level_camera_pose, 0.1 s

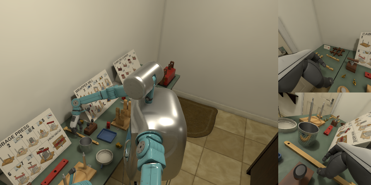R -363 1137 1100, 28 96 -3, -43 10 -90, 15, tips 15 26 124, 15 68 126, 6 44 74. L -309 898 459, -26 87 42, 85 0 53, 26, tips 15 -19 124, 15 -75 125, 6 -44 74. Base. Camera 1175, 4 56 83, 100 -7 0
R409784525528596497457510410015t500500500i500500500m500500500 L423724365474587542585500553026t500500500i500500500m500500500 B500500500

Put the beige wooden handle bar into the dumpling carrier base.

R409788525528596498457510410015
